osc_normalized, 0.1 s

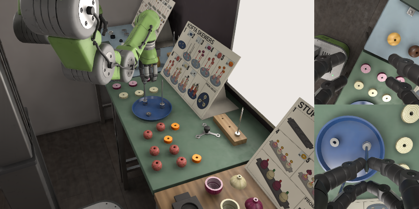R 419 200 135, -2 0 -100, 7 100 0, 0, tips 18 -7 146, 18 8 147, -18 5 146, -18 -5 146. L 287 517 241, 0 0 -100, 93 36 0, 56, tips 18 36 146, 18 -36 146, -18 -35 146, -18 36 146. Base. Camera 11 -794 795, 33 73 -59, 91 -42 -1

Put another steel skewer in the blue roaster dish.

[-0.007, -0.025, -0.001, 0.005, 0.000, -0.325, 0.99, 0.000, 0.000, 0.000, 0.000, 0.000, 0.000, 0.000, 0.000, 0.000, 0.000, 0.000, 0.000, 0.000, 0.000, 0.000, 0.000, 0.000, 0.000, 0.11, 0.000, 0.000, 0.000, 0.000, 0.000, 0.000, 0.000, 0.000, 0.000, 0.000, 0.000, 0.000, 0.000, 0.000, 0.000]
